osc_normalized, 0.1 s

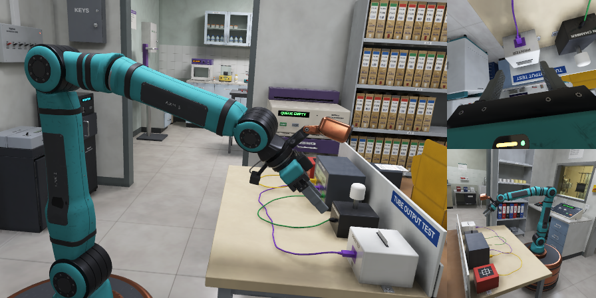R 704 -121 173, 71 -1 -71, 2 100 0, 70. Camera 512 -887 484, -5 97 -26, 100 6 5

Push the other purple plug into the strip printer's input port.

done
